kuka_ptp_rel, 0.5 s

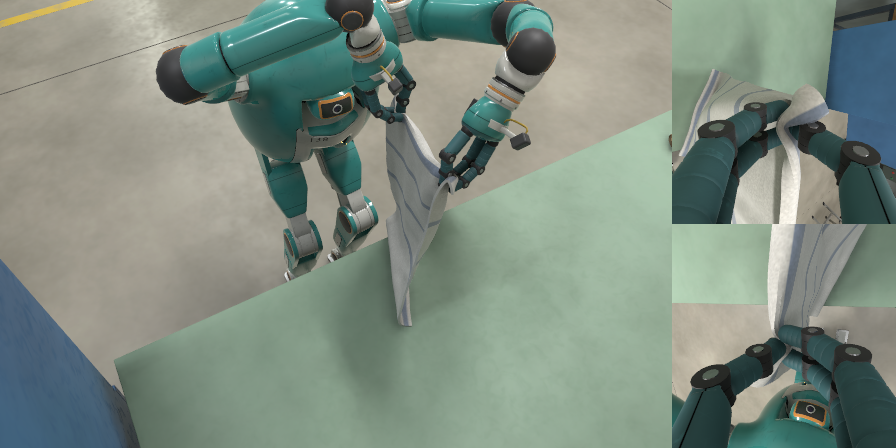R joints 150 57 -80 85 -50 90 -22, 449 -19 1233, 10 33 -94, 2 -94 -33, 0, tips 0 -7 145, 12 4 146, -12 5 147. L joints 131 46 -67 57 -59 80 -41, 615 -14 1207, 16 -63 -76, -2 -77 64, 0, tips 0 9 146, 12 -4 147, -12 -2 145. Torso joints 410. Base. Camera 1128 -461 1971, -55 25 -80, 46 89 -4

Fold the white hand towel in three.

R: PTP_REL {A1 1.67, A2 4.43, A3 2.11, A4 -3.61, A5 0.55, A6 6.38, A7 -4.01}
R: GRIP(0.3)
L: PTP_REL {A1 2.78, A2 -5.16, A3 2.11, A4 -6.18, A5 0.67, A6 -2.78, A7 0.97}
